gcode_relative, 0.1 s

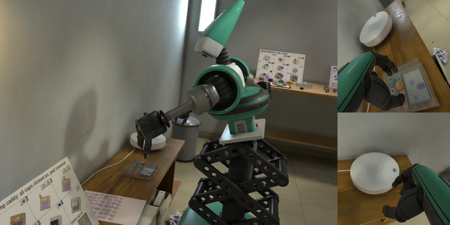R 391 -416 206, 22 37 -90, 85 -53 -1, 28, tips 15 17 124, 15 77 125, 6 43 74, -10 41 66, -22 39 59. L 458 -27 123, -1 1 -100, -19 98 1, 49, tips 15 -15 124, 23 -79 125, 6 -79 125, -10 -41 66, -21 -39 60. Base. Camera -69 1556 831, 25 -93 -27, -95 -29 10

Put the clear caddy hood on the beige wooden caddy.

T2 G91 G1 X-13.8 Y7.8 Z11.3 A0.0 B0.0 C0.0 S48.6
